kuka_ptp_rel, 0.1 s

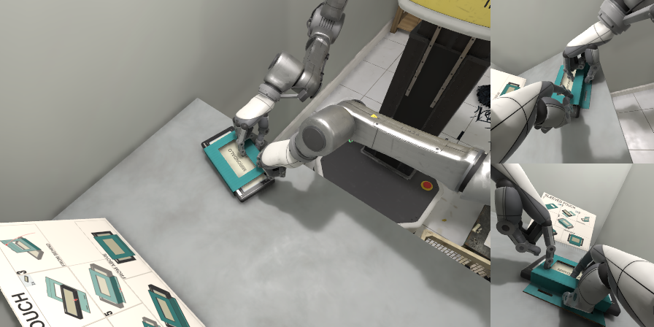R joints -9 19 -22 120 -15 -50 51, 538 -237 34, 41 20 -89, 90 -23 36, 15, tips 15 29 134, 17 72 135, 7 49 68, -11 46 60. L joints 65 24 -84 101 50 -54 34, 546 -111 56, -6 12 -99, -43 89 13, 0, tips 27 -85 102, 31 -118 131, 6 -44 69, -11 -41 64. Torso joints 772. Base. Camera 848 131 725, -33 -42 -84, -68 72 -10

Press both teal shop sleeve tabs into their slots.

R: PTP_REL {A1 -0.26, A2 -0.23, A3 0.04, A4 -0.22, A5 -0.42, A6 0.64, A7 0.04}
R: GRIP(2.1)
R: SET_thumb({thumb_x 0.0, thumb_y -1.4, thumb_z 0.2})
L: PTP_REL {A1 -0.17, A2 -0.03, A3 -0.07, A4 -0.02, A5 -0.21, A6 0.05, A7 0.04}
